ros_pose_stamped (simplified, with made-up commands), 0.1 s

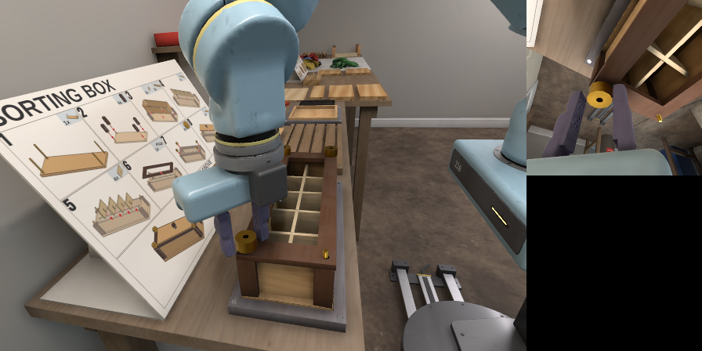R 524 318 89, 0 0 -100, -70 -72 0, 32. Base. Camera 443 574 297, 23 -86 -46, -97 -22 -7
pose: {position: {x: 0.5240, y: 0.3178, z: 0.0889}, orientation: {x: -0.926, y: 0.377, z: 0.000, w: 0.001}}
gripper: {position: 0.0322}
base: {forward: 0.0000, left: 0.0000, turn_left: 0.000}

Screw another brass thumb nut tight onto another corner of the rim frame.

pose: {position: {x: 0.5298, y: 0.3170, z: 0.0889}, orientation: {x: -0.984, y: 0.177, z: 0.000, w: 0.001}}
base: {forward: 0.0001, left: 0.0000, turn_left: 0.000}
